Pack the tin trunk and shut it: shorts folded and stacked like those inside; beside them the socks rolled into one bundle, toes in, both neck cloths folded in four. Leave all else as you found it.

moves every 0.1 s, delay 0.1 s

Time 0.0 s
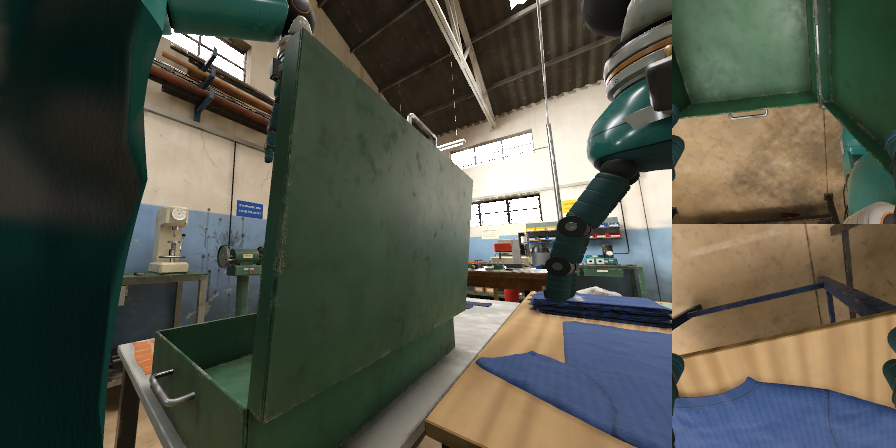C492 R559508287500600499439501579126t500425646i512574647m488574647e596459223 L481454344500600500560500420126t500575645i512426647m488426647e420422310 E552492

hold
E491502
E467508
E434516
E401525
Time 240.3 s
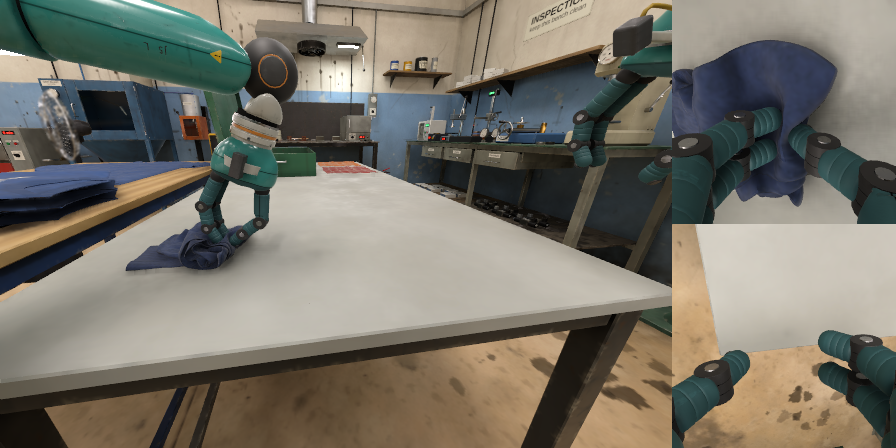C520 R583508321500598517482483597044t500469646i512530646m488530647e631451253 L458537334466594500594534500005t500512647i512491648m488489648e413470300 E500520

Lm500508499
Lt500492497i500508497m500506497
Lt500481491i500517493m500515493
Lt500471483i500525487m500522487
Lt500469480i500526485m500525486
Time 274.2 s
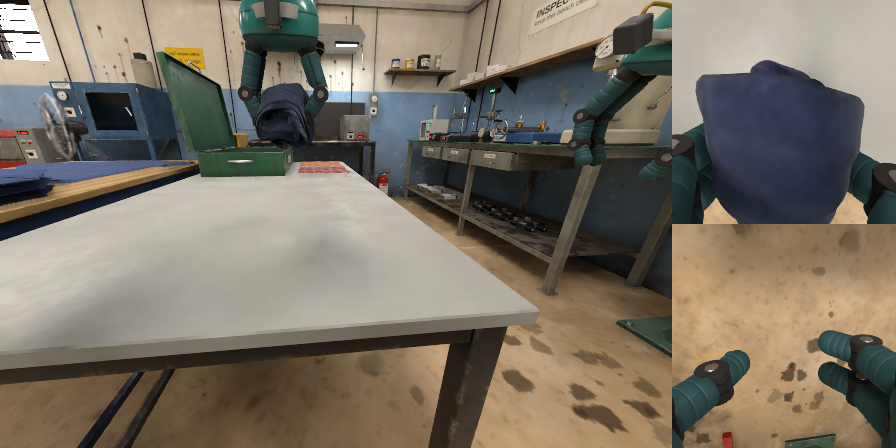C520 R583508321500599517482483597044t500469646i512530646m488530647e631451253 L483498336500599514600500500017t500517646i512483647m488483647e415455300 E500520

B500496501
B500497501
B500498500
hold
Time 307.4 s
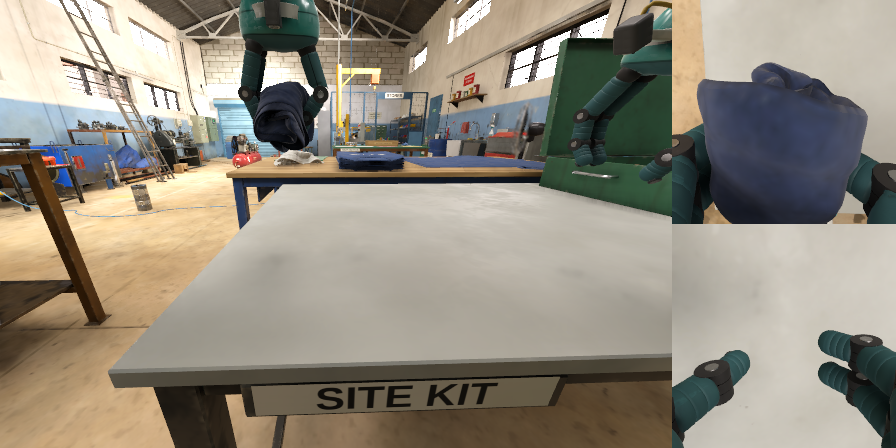C520 R583508321500598517482483597044t500469646i512530646m488530647e632451253 L483498336500599514600500500017t500517646i512483647m488483647e416455300 E500520

B500493500
B500492500
B500491500
B500491500
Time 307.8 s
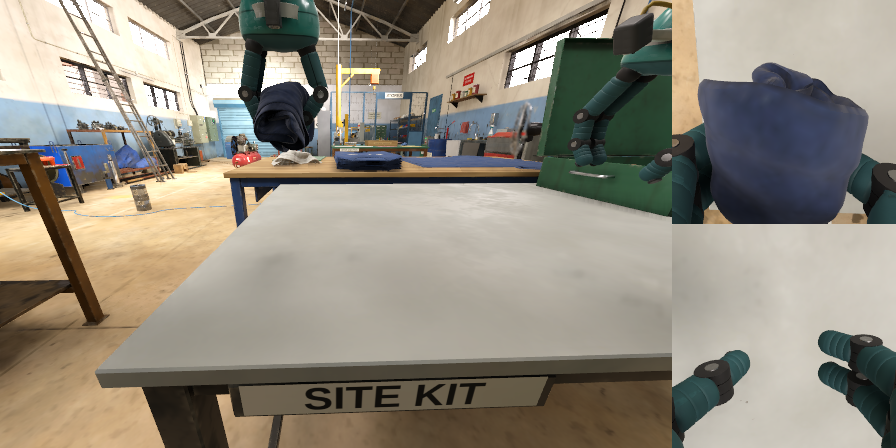C520 R583508321500598517482483597044t500469646i512530646m488530647e631451253 L483498336500599514600500500017t500517646i512483647m488483647e416455300 E500520

B500490500
B500490500
B500490500
B500490500
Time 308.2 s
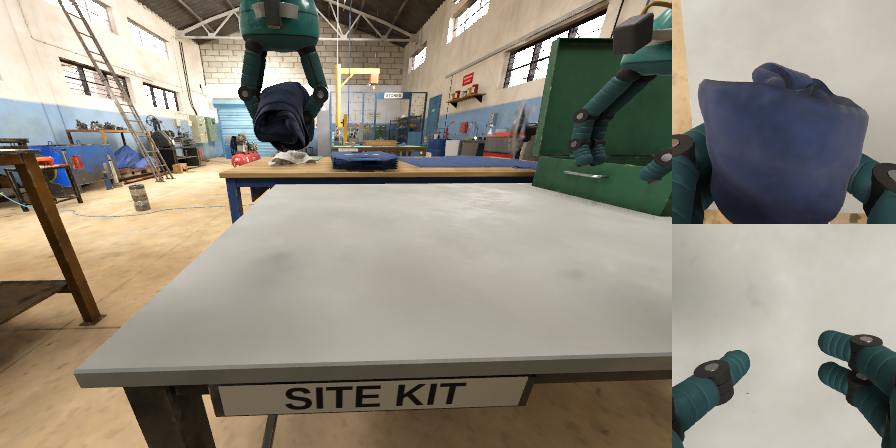C520 R583508321500598517482483597044t500469646i512530646m488530647e631451253 L483498336500599514600500500017t500517646i512483647m488483647e415455300 E500520

B500490500
B500491500
B500492499
B500493499
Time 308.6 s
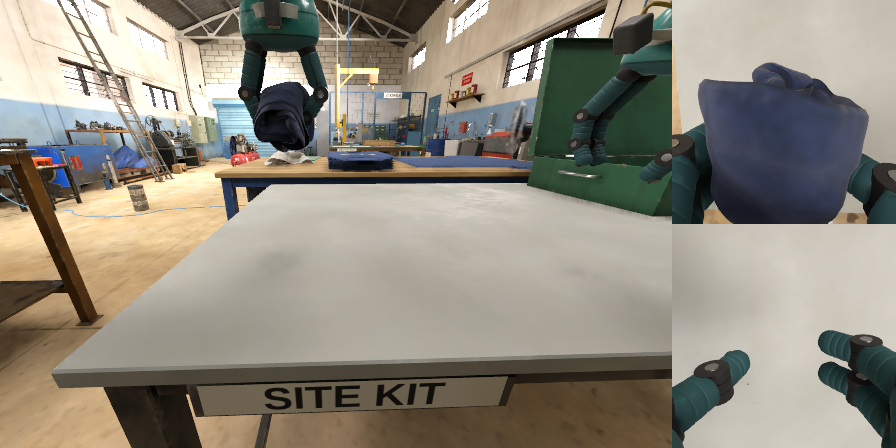C520 R583508321500598517482483597044t500469646i512530646m488530647e631451253 L483498336500599514600500500017t500517646i512483647m488483647e415455300 E500520

B501494500
B501496500
B500498500
hold
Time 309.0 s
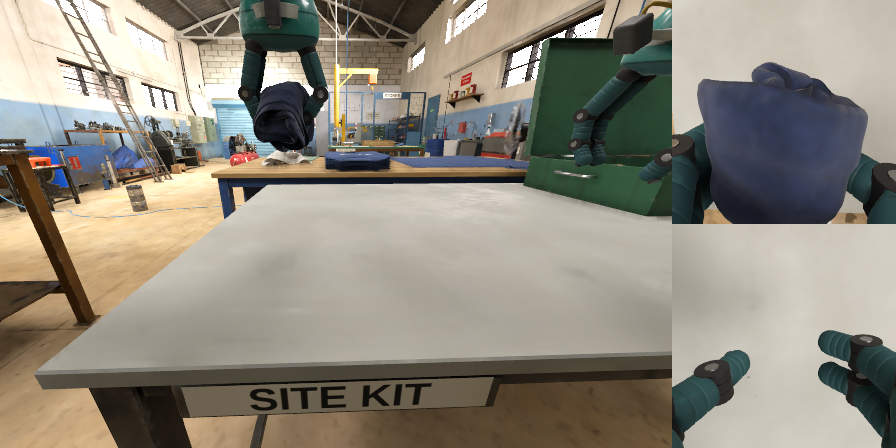C520 R583508321500598517482483597044t500469646i512530646m488530647e631451253 L483498336500599514600500500017t500517646i512483647m488483647e415455300 E500520

B500499500
B500498500
B500496500
B500495500
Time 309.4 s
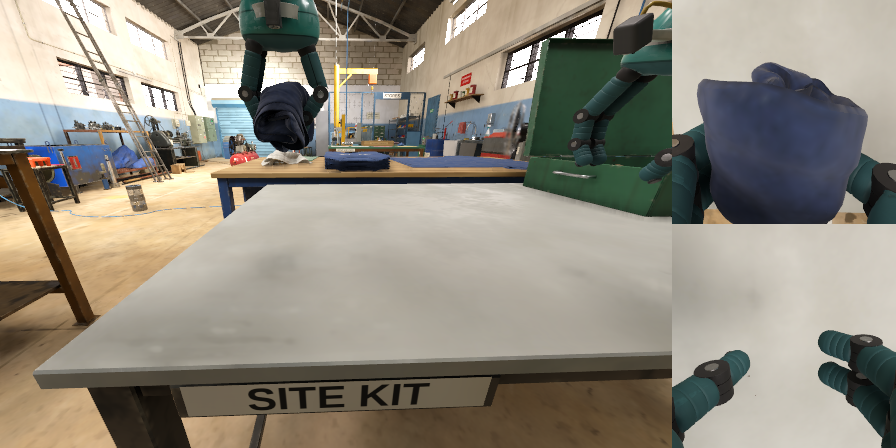C520 R583508321500598517482483597044t500469646i512530646m488530647e632451253 L483498336500599514600500500017t500517646i512483647m488483647e416455300 E500520

B500493500
B500492500
B500491500
B500491500
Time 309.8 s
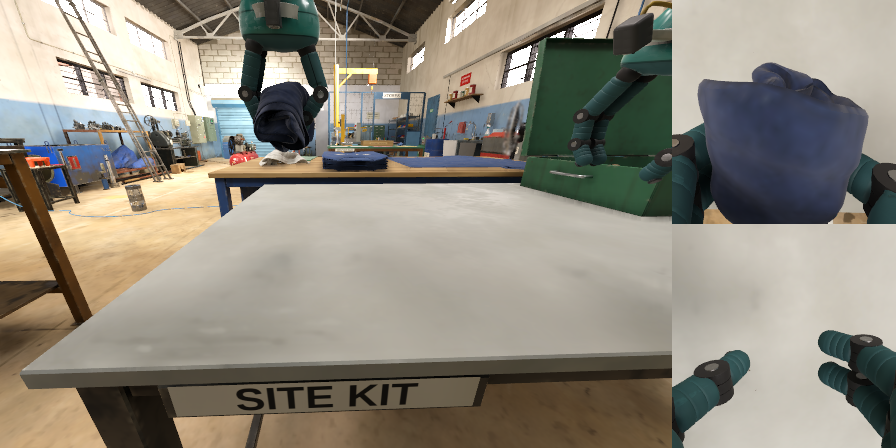C520 R583508321500598517482483597044t500469646i512530646m488530647e631451253 L483498336500599514600500500017t500517646i512483647m488483647e416455300 E500520

B500490500
B500490500
B500490500
B500490500
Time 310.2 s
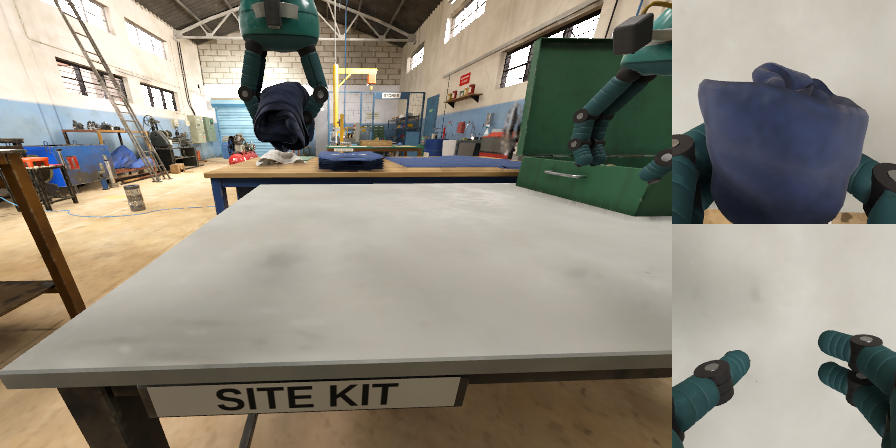C520 R583508321500598517482483597044t500469646i512530646m488530647e631451253 L483498336500599514600500500017t500517646i512483647m488483647e415455300 E500520

B500490500
B500491500
B500492499
B500493499
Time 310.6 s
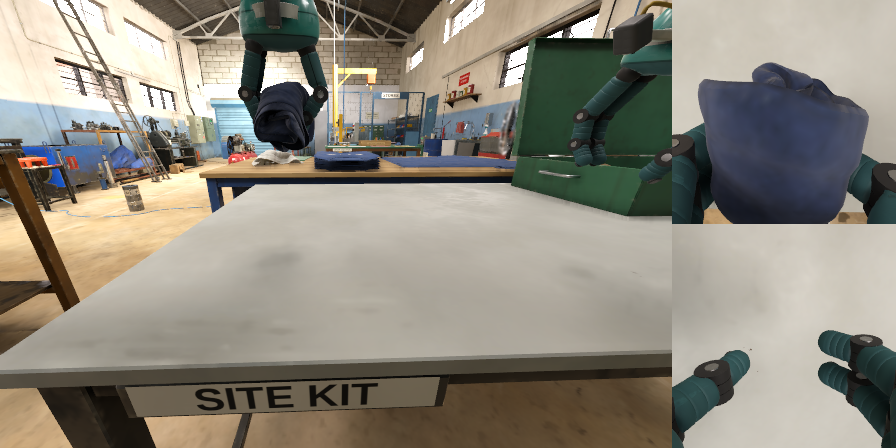C520 R583508321500598517482483597044t500469646i512530646m488530647e631451253 L483498336500599514600500500017t500517646i512483647m488483647e415455300 E500520

B500494500
B500496500
B500497500
hold
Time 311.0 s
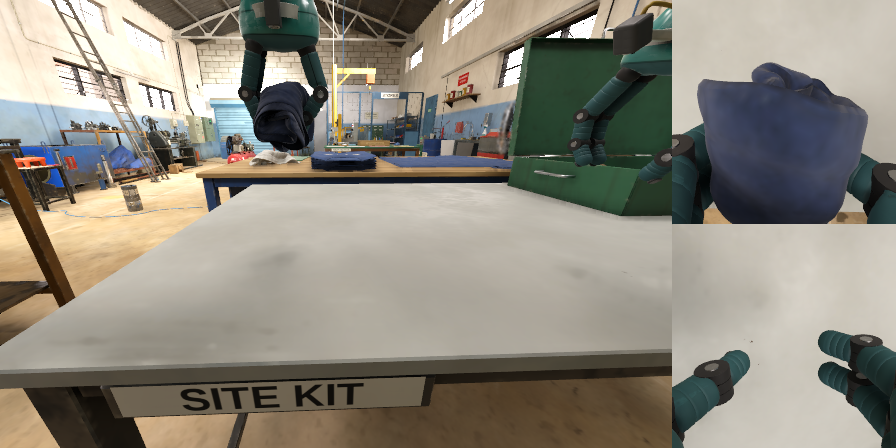C520 R583508321500598517482483597044t500469646i512530646m488530647e631451253 L483498336500599514600500500017t500517646i512483647m488483647e415455300 E500520

hold
B500499500
B500497500
B500495500
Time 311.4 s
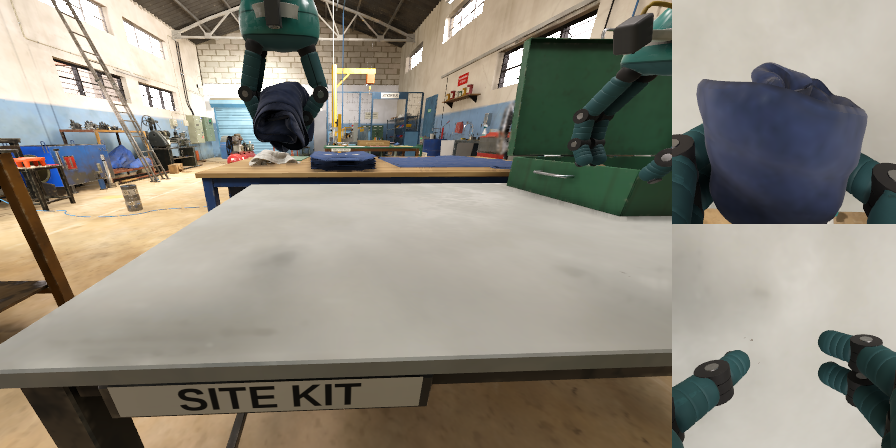C520 R583508321500598517482483597044t500469646i512530646m488530647e631451253 L483498336500599514600500500017t500517646i512483647m488483647e415455300 E500520

B500493500
B500492500
B501491500
B501490500
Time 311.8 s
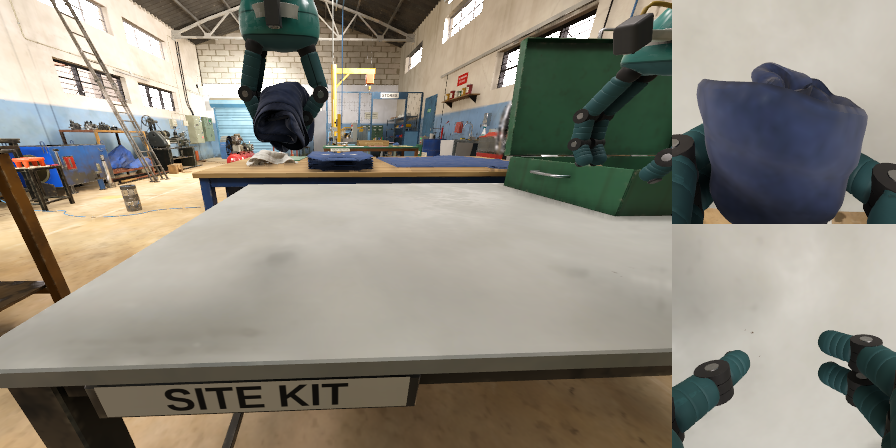C520 R583508321500598517482483597044t500469646i512530646m488530647e631451253 L483498336500599514600500500017t500517646i512483647m488483647e415455300 E500520

B500490500
B500490500
B500490500
B500490500
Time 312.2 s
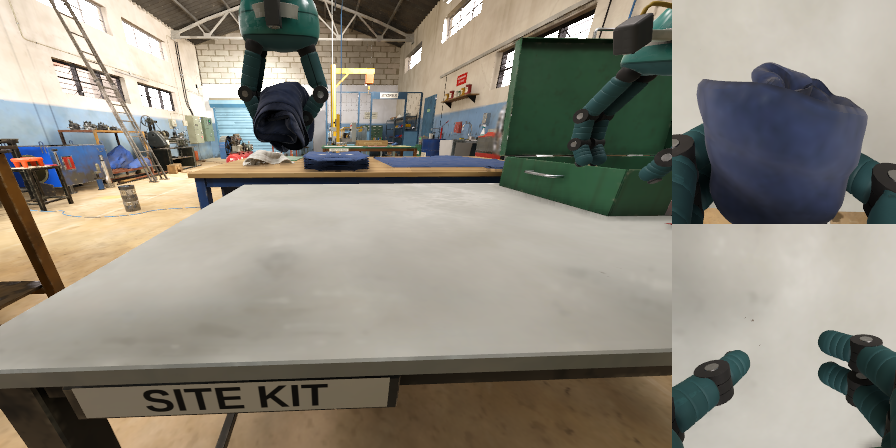C520 R583508321500598517482483597044t500469646i512530646m488530647e631451254 L483498336500599514600500500017t500517646i512483647m488483647e415455300 E500520

B500490500
B500491500
B500492499
B500493499
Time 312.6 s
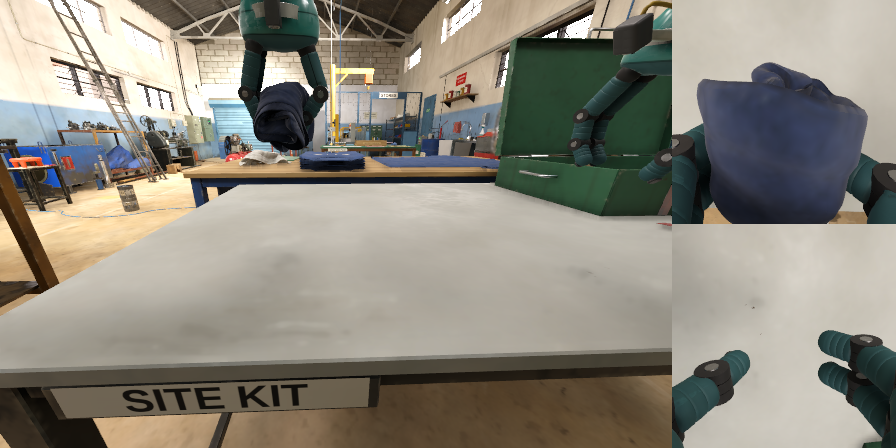C520 R583508321500598517482483597044t500469646i512530646m488530647e631451253 L483498336500599514600500500017t500517646i512483647m488483647e415455300 E500520

B500494500
B500496500
B500497500
hold
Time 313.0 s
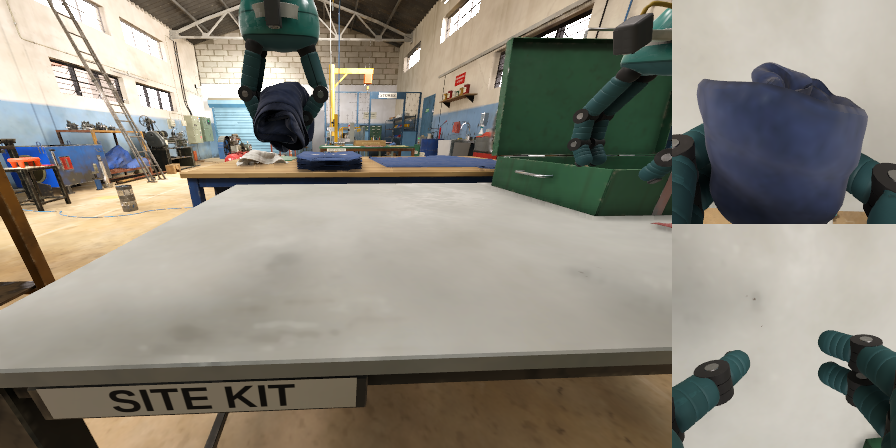C520 R583508321500598517482483597044t500469646i512530646m488530647e631451253 L483498336500599514600500500017t500517646i512483647m488483647e415455300 E500520

hold
B500498500
B500496500
B500495500
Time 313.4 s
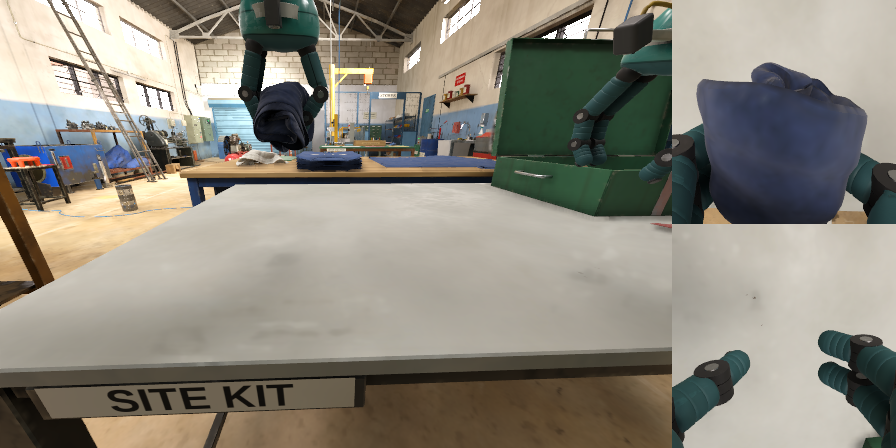C520 R583508321500598517482483597044t500469646i512530646m488530647e631451253 L483498336500599514600500500017t500517646i512483647m488483647e415455300 E500520

B500494500
B500492500
B500491500
B500491500
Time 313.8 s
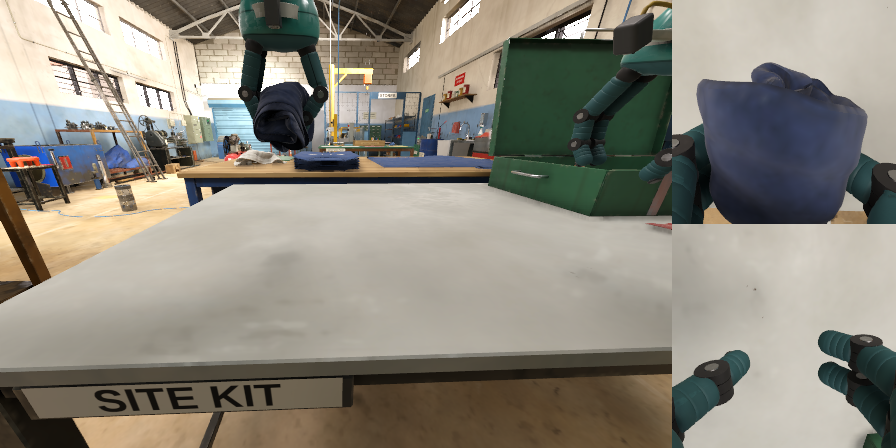C520 R583508321500598517482483597044t500469646i512530646m488530647e631451253 L483498336500599514600500500017t500517646i512483647m488483647e415455300 E500520

B500490500
B500490500
B500490500
B500490500
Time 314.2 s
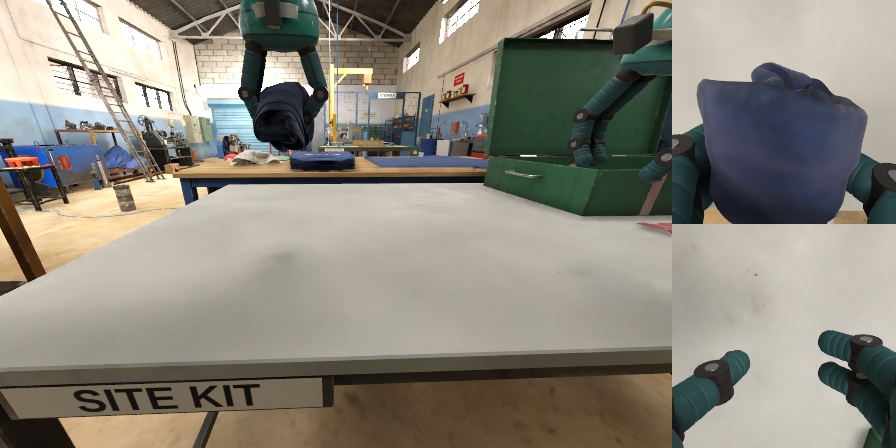C520 R583508321500598517482483597044t500469646i512530646m488530647e631451253 L483498336500599514600500500017t500517646i512483647m488483647e415455300 E500520

B500490500
B500491499
B500492499
B500493500
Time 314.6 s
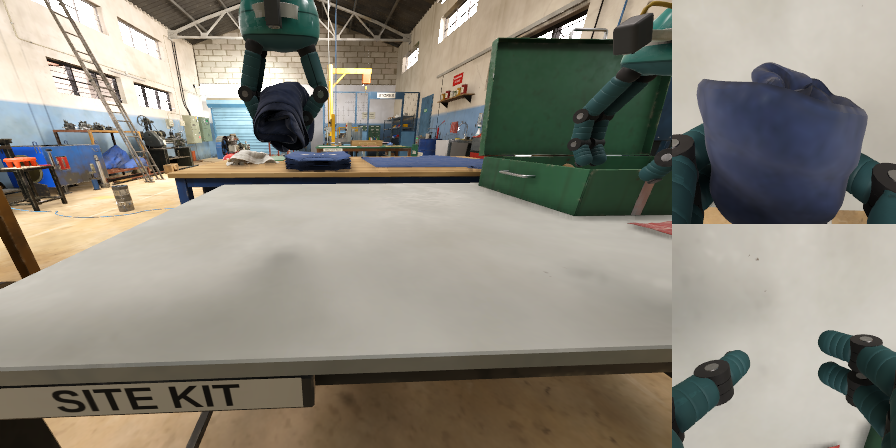C520 R583508321500598517482483597044t500469646i512530646m488530647e631451254 L483498336500599514600500500017t500517646i512483647m488483647e415455300 E500520

B500494500
B500495500
hold
B500499500
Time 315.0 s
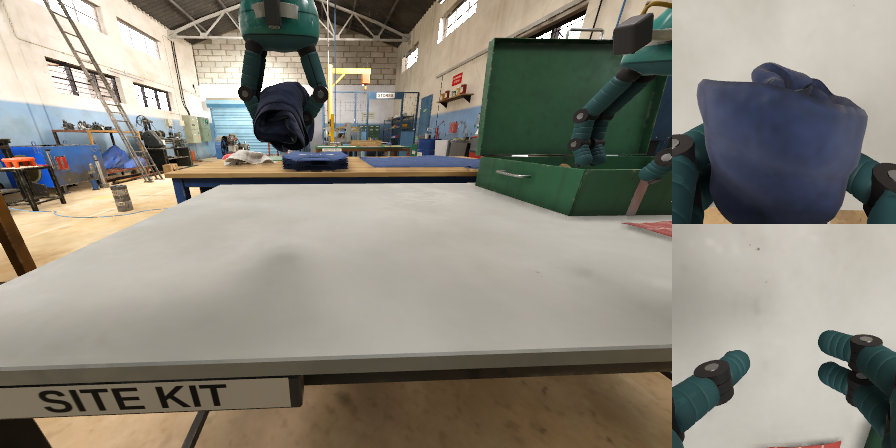C520 R583508321500598517482483597044t500469646i512530646m488530647e631451253 L483498336500599514600500500017t500517646i512483647m488483647e415455300 E500520

B500499500
B501498500
B501497500
B500495500
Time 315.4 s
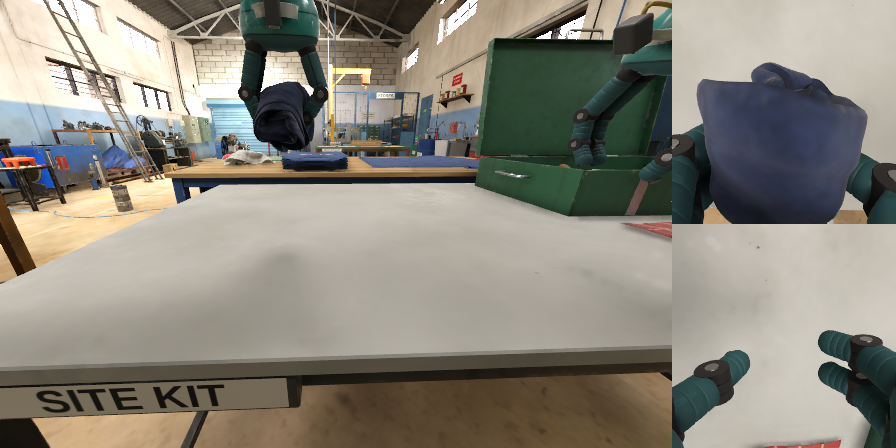C520 R583508321500598517482483597044t500469646i512530646m488530647e631451253 L483498336500599514600500500017t500517646i512483647m488483647e415455300 E500520

B500493500
B500492500
B500492500
B500491500
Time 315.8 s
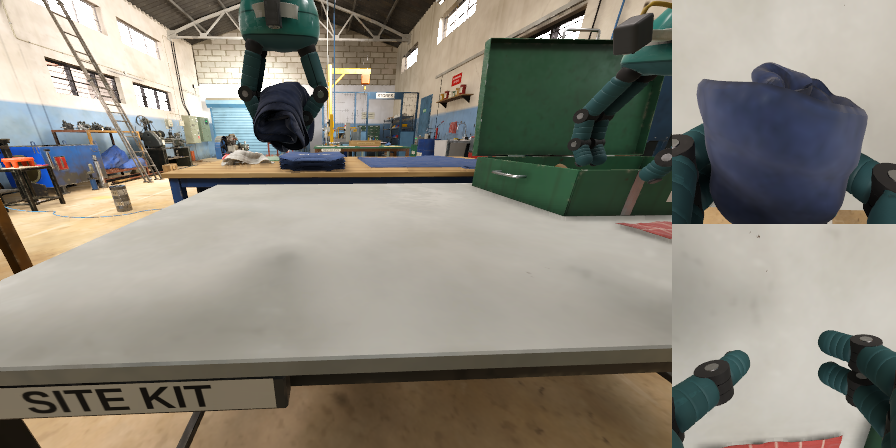C520 R583508321500598517482483597044t500469646i512530646m488530647e631451253 L483498336500599514600500500017t500517646i512483647m488483647e415455300 E500520

B500490500
B500490500
B500490500
B500490500
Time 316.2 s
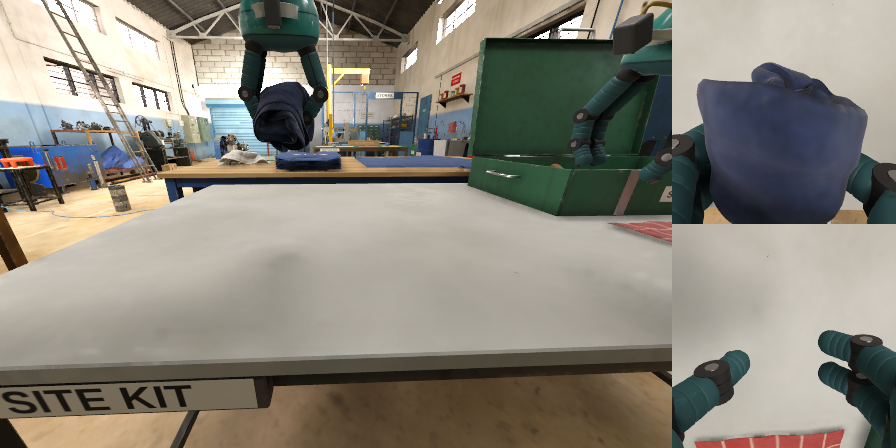C520 R583508321500598517482483597044t500469646i512530646m488530647e631451253 L483498336500599514600500500017t500517646i512483647m488483647e415455300 E500520

B500490500
B500491500
B500492499
B500493499
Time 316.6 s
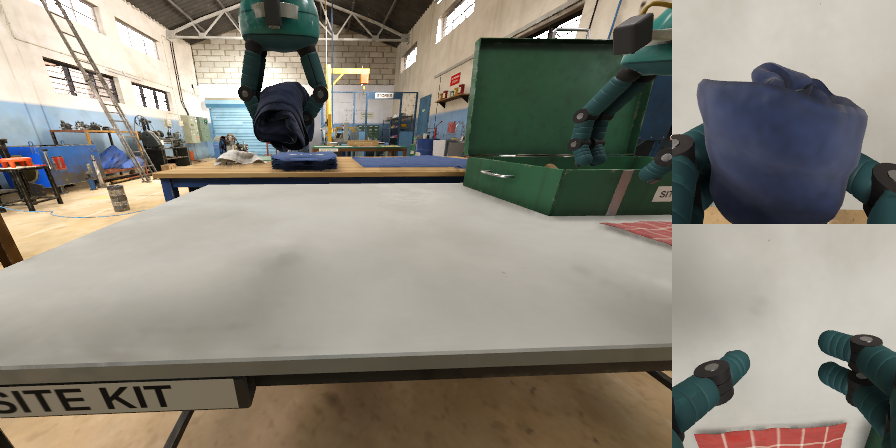C520 R583508321500598517482483597044t500469646i512530646m488530647e631451253 L483498336500599514600500500017t500517646i512483647m488483647e415455300 E500520

B500494500
B500495500
B500496500
hold
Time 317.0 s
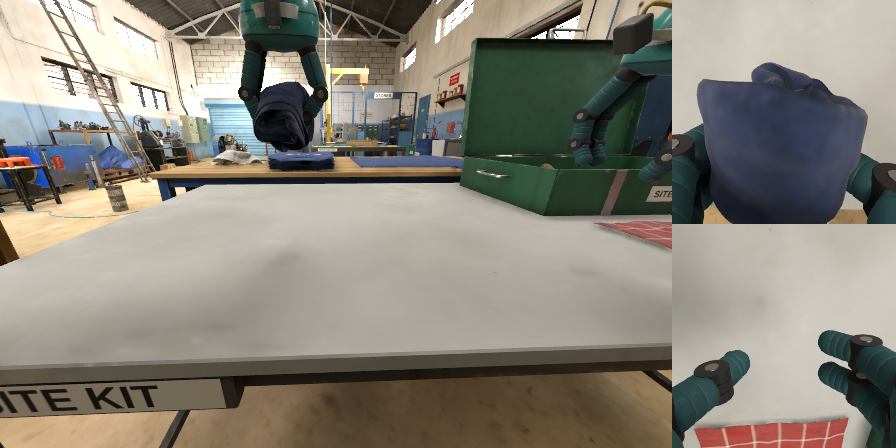C520 R583508321500598517482483597044t500469646i512530646m488530647e631451253 L483498336500599514600500500017t500517646i512483647m488483647e415455300 E500520

hold
hold
B500499500
B500498500
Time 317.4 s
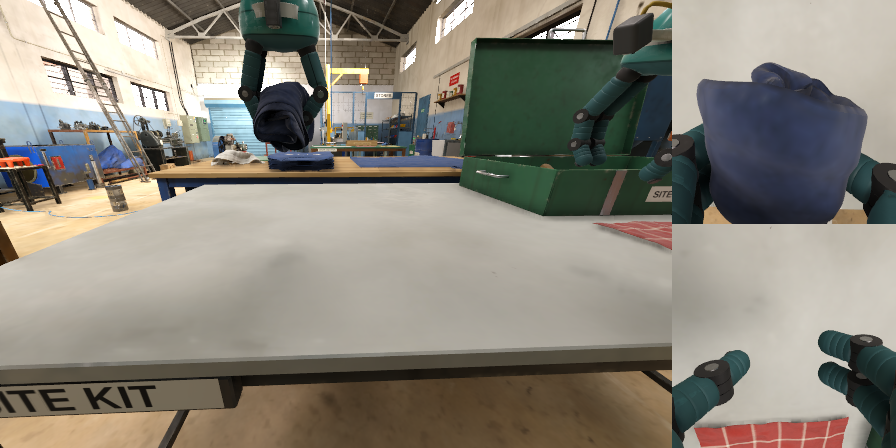C520 R583508321500598517482483597044t500469646i512530646m488530647e632451253 L483498336500599514600500500017t500517646i512483647m488483647e416455300 E500520

B500497500
B500496500
B500496500
B500495500
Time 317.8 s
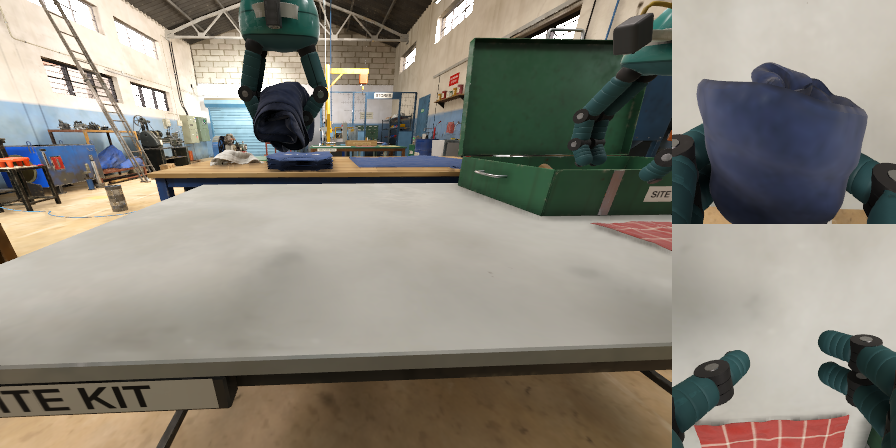C520 R583508321500598517482483597044t500469646i512530646m488530647e631451253 L483498336500599514600500500017t500517646i512483647m488483647e415455300 E500520

B500494500
B500494500
B500494500
B500493500
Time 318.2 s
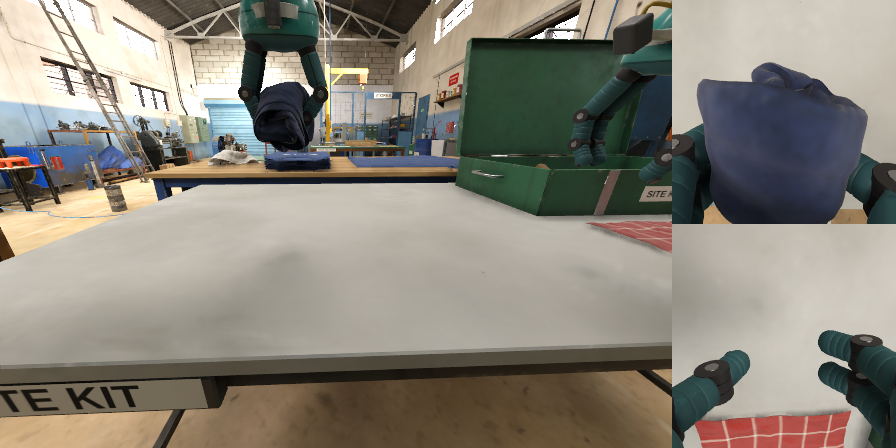C520 R583508321500598517482483597044t500469646i512530646m488530647e631451253 L483498336500599514600500500017t500517646i512483647m488483647e415455300 E500520

B500492500
B500491500
B500490500
B500490500
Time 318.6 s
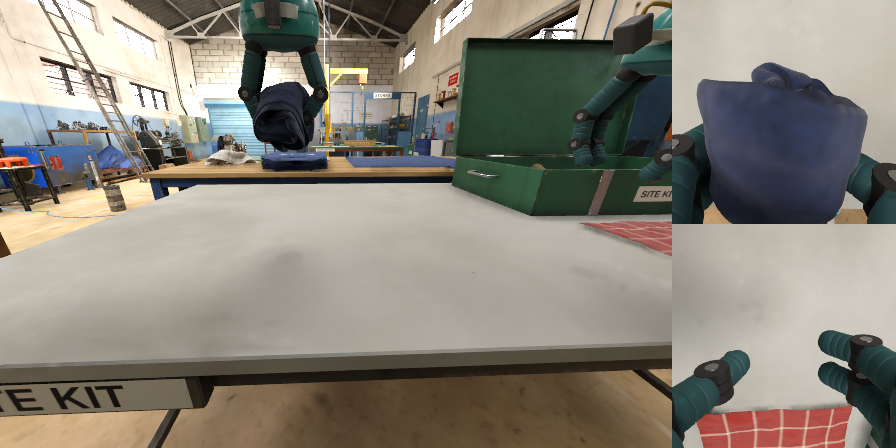C520 R583508321500598517482483597044t500469646i512530646m488530647e631451253 L483498336500599514600500500017t500517646i512483647m488483647e415455300 E500520

B500490500
B500489499
B501488499
B501488500
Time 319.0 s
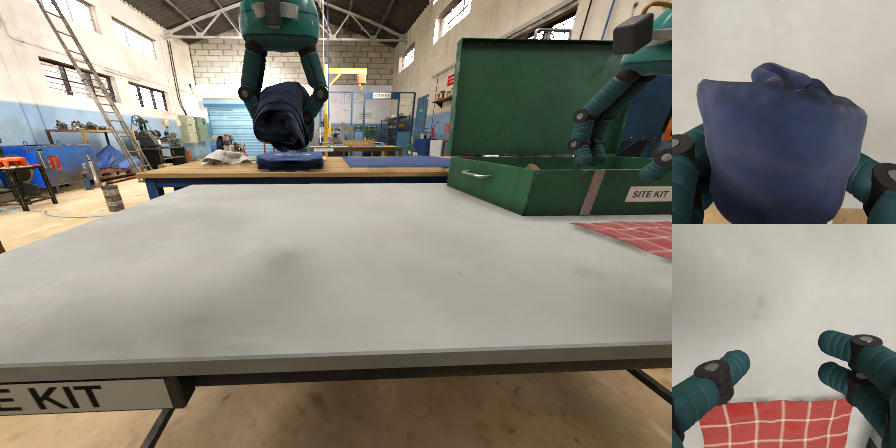C520 R583508321500598517482483597044t500469646i512530646m488530647e631451253 L483498336500599514600500500017t500517646i512483647m488483647e415455300 E500520

B500488500
B500487500
B500487500
B500486500
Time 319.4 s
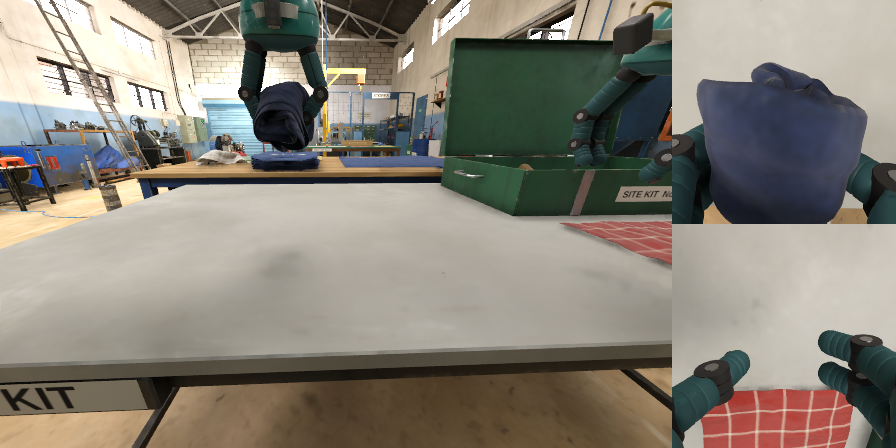C520 R583508321500598517482483597044t500469646i512530646m488530647e631451253 L483498336500599514600500500017t500517646i512483647m488483647e415455300 E500520

B500486500
B500485500
B500485500
B500485499
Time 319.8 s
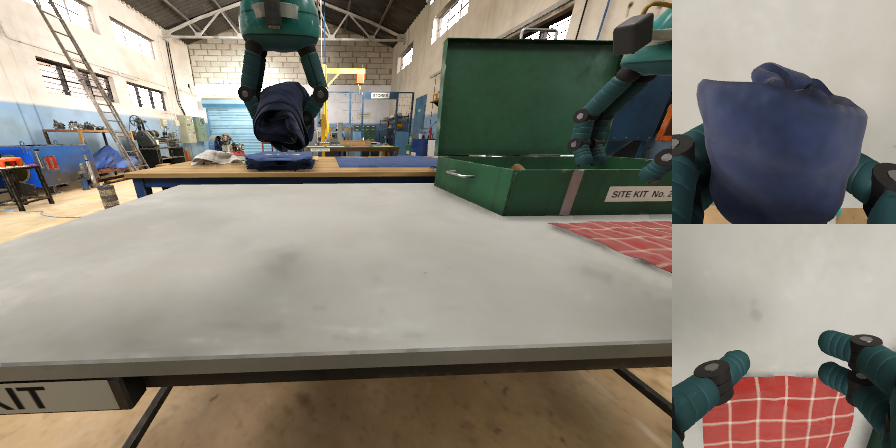C520 R583508321500598517482483597044t500469646i512530646m488530647e631451253 L483498336500599514600500500017t500517646i512483647m488483647e415455300 E500520

B500484499
B500484500
B500483500
B500483500
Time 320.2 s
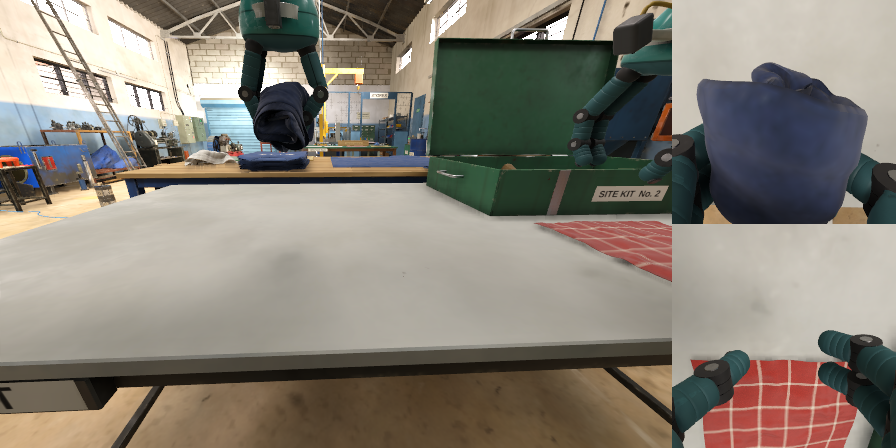C520 R583508321500598517482483597044t500469646i512530646m488530647e630451253 L483498336500599514600500500017t500517646i512483647m488483647e415455300 E500520

B500483500
B501483500
B501483500
B500483500
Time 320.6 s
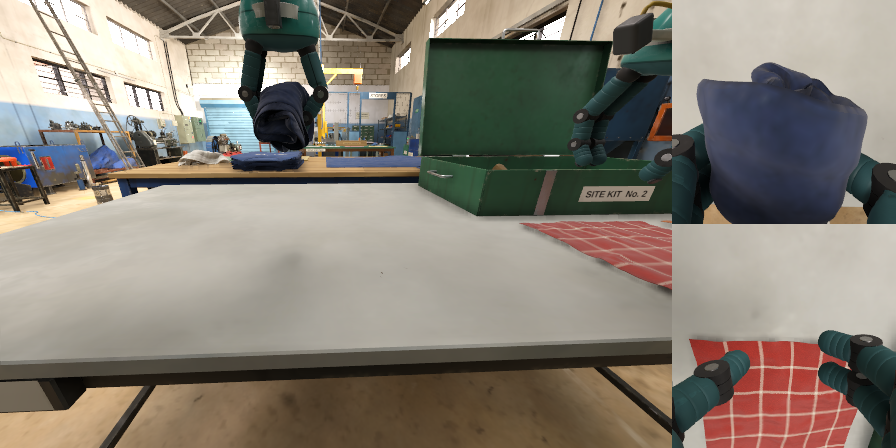C520 R583508321500598517482483597044t500469646i512530646m488530647e631451253 L483498336500599514600500500017t500517646i512483647m488483647e415455300 E500520

B500482499
B500482499
B500482500
B500482500
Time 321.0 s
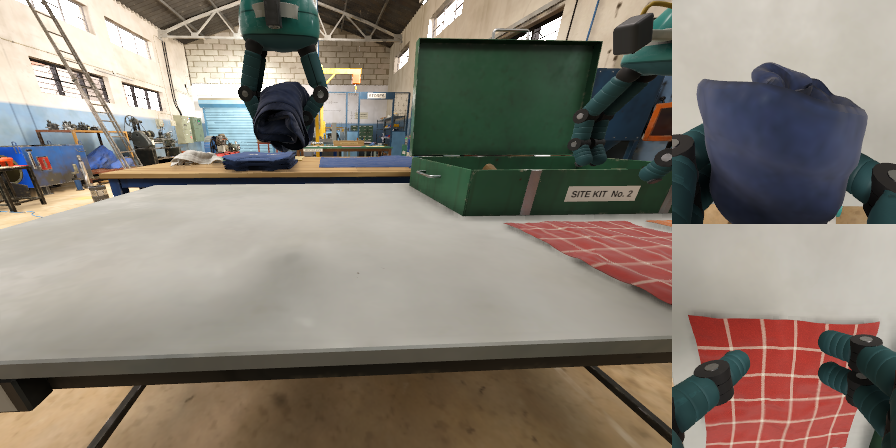C520 R583508321500598517482483597044t500469646i512530646m488530647e630451253 L483498336500599514600500500017t500517646i512483647m488483647e414455300 E500520

B500482500
B500482500
B500483500
B500482499
